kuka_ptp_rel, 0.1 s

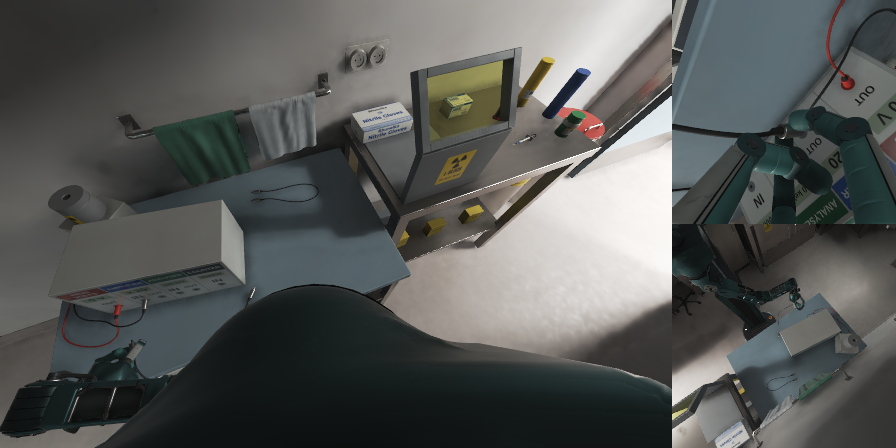R joints -80 28 80 -2 -107 67, 256 468 89, 65 15 -75, 73 16 67, 22, tips 0 30 105, 12 7 150, -12 7 150. Torso joints 713. Base. Camera 96 -14 793, 50 -11 -86, -22 -98 0

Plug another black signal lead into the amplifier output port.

PTP_REL {A1 2.51, A2 0.97, A3 -1.36, A4 0.96, A5 -0.08, A6 0.38}
GRIP(7.0)
